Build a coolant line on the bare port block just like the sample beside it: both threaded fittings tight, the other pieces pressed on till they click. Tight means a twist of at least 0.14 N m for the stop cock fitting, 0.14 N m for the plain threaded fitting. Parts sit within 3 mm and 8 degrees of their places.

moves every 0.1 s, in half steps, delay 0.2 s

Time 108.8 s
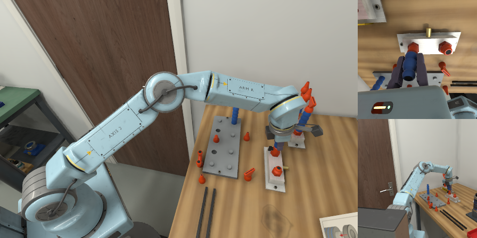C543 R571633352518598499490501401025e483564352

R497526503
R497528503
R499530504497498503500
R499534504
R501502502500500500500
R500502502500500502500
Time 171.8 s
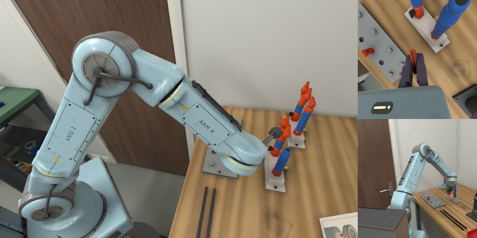C543 R549619337538580546577500437009e466529326

R551422493500450502500
R555448492500464500500
R549472493500476498500
R527490498
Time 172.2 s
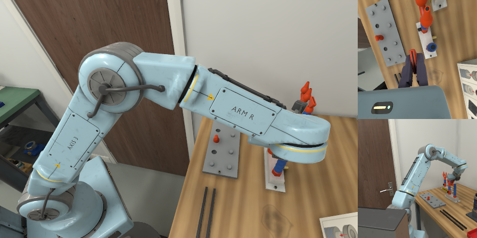C543 R559602336519581555595500468009e474535319

hold
R500498502502500500500
hold
hold
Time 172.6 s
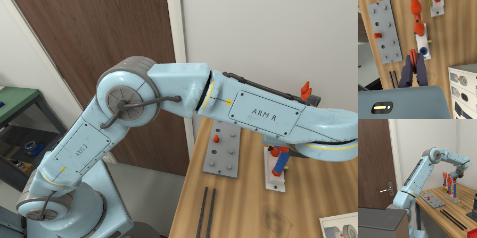C543 R563601336516581557596500473009e477538317

R515506508
R528512513
R526518510
R513516505
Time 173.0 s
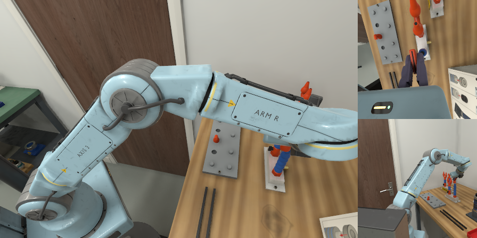C543 R566602337516581557596500473009e480541317

R506510501
R502508500
R500508500
R500510500
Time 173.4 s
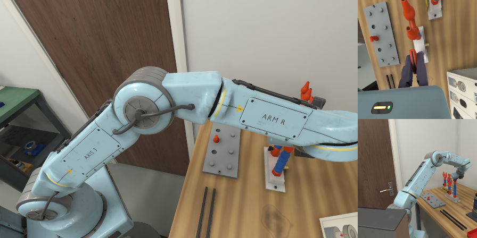C543 R568605338516581557596500473009e481543318

R500512500
R500510500
R500506500
R500502500
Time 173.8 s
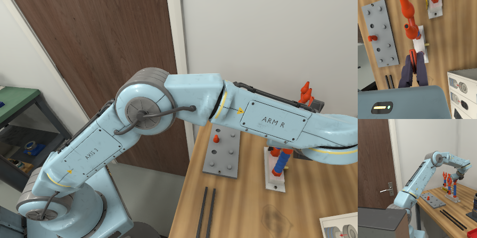C543 R568607338516581557596500473009e482544318

hold
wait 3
R500504500
R500506500
R500508500
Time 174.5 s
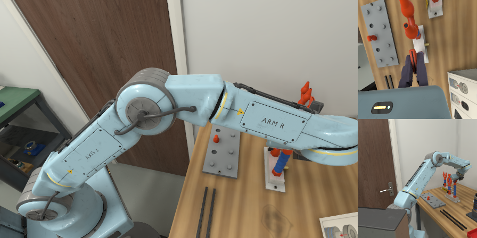C543 R568608338516581557596500473009e482544318

R502510500
R502512500
R500516500
R500518502
R501520502
R501522502
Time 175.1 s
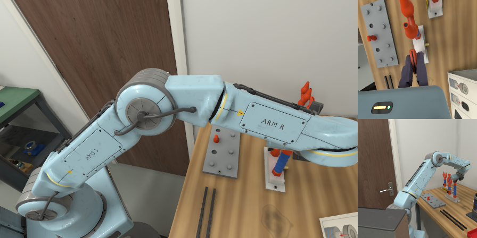C543 R568608338516580557596500473009e482544318

R502524500
R502526500
R501528502
R501530502
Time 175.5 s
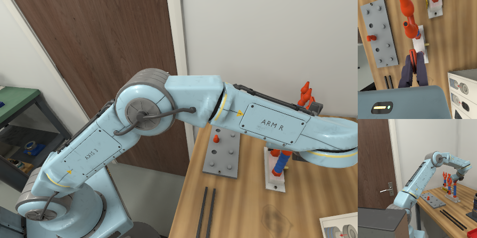C543 R568608337516580557596500473009e482544318

R501534502
R504502501
hold
R501502502
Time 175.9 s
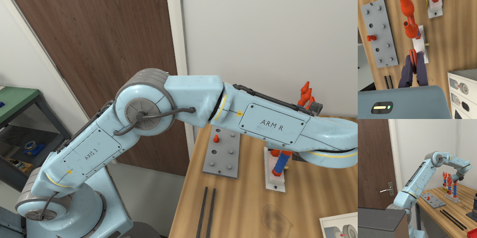C543 R568608337516580557596500473009e482544318

hold
hold
hold
R500500502
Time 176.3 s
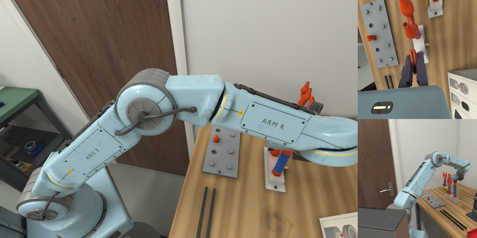C543 R568608338516581557596500473009e482544318

R500496502
hold
hold
R500500500
hold
hold
hold
R500500500500500500512
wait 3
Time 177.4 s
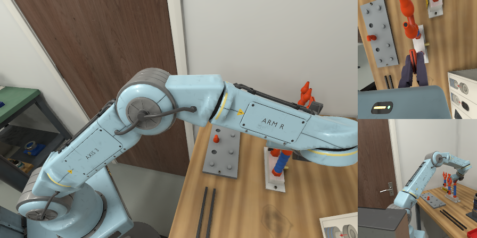C543 R568608338516581557596500473012e482544318

hold
hold
R504492499
R509480498
R506458499
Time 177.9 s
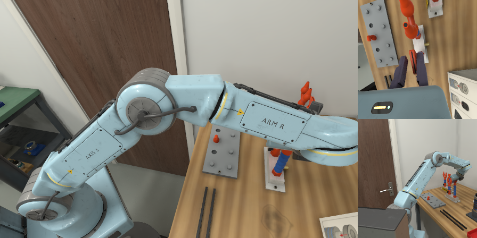C543 R568608338516581557596500473021e482544318

R495440505
R467432519
R438436535
R419448547
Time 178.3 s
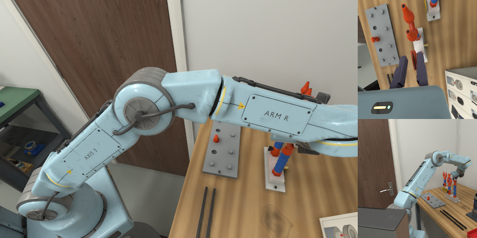C543 R567598338516581557596500473021e478539318

R410460551500500500540
R406474552500500500540
R410484551500500500540
R424498544500500500540
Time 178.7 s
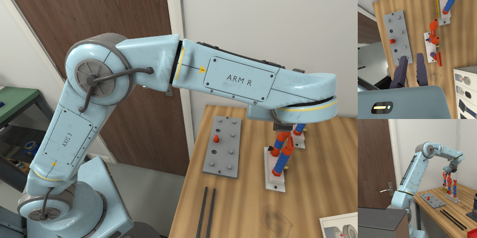C543 R549587348516581557596500473024e460524324

R439508533500500500531
R467510517
hold
hold
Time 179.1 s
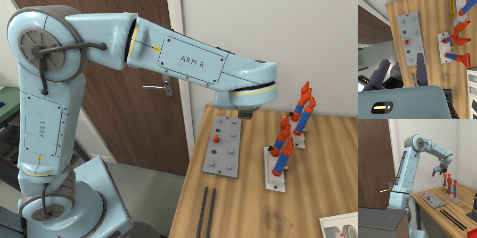C543 R534587357517580557596499472072e449517326

R500500500
hold
hold
hold
